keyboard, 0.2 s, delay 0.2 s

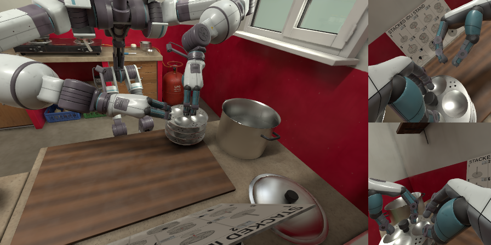R -47 308 485, 67 54 51, 72 -31 -62, 14, tips 21 41 153, 34 75 155, 9 75 155. L 42 323 561, -1 100 -1, -12 1 99, 48, tips 21 -24 153, 34 -92 155, 9 -92 155. Base. Camera 480, 5 58 81, 100 -8 0

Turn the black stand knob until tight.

L> a1 q22
